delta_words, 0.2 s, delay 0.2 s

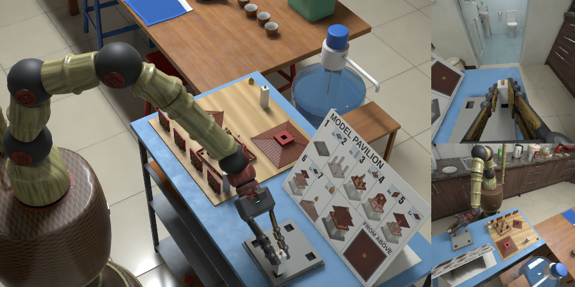R 153 1396 892, 42 55 -73, -87 1 -49, 21. Camera 1507, -1 73 68, 100 1 0

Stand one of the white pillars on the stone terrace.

R down 4 tipaway 0 close 10
